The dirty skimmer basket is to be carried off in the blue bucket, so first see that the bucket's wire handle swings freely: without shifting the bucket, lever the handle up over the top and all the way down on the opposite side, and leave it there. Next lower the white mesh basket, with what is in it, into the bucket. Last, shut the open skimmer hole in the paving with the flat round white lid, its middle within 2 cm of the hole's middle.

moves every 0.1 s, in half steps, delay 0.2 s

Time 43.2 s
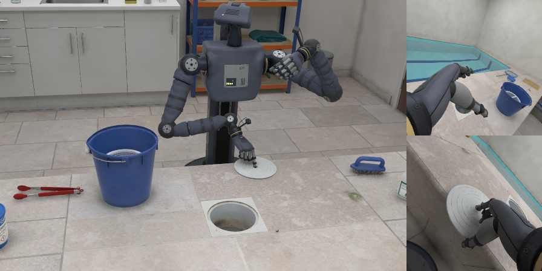C527 R563786739508599489558486419060t515498625i515602625m506544574r490540566l479539560e464753758 L577654699416553487500523597096t515512623i521394624m504394625r487393622l472396602e659699758

Rt501526500i502467502m500500497r500500497l501500497
Ri501467501m500500497
Rm500500497r500500497l500500498
hold
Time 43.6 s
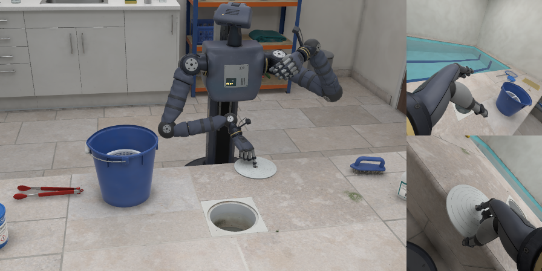C527 R563786739509599489558486419056t516501625i515600625m506544569r490540561l479539555e464753758 L577654699416553487500523597096t515512623i521394624m504394625r487393622l472396602e659699758

Rt500526500m500500497r500501497l500501498
hold
Rm500500497l500501498
hold
Rm500501498r500501499l500501499
R500502500505500504500
R500500500508500507500
